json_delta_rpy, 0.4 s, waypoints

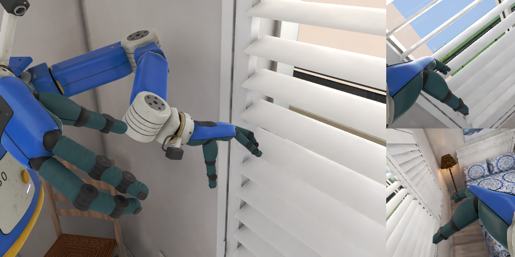R 420 -276 1592, 80 26 -54, 24 -96 -11, 96, tips 15 -12 123, 21 106 124, 4 106 125. L 591 4 1382, 41 0 -91, -84 -39 -38, 96, tips 15 12 123, 21 -106 124, 4 -106 125. Camera 478 -569 1772, 4 89 -46, 100 -6 -2

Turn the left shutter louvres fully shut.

{"right": {"position": {"x": 0.5, "y": -0.1, "z": -0.1}}, "left": {"position": {"x": 51.7, "y": -16.3, "z": -23.6}, "rotation": {"roll": 9.7, "pitch": -1.8, "yaw": -6.2}, "thumb": {"thumb_x": 0.0, "thumb_y": -0.1, "thumb_z": 0.0}}}
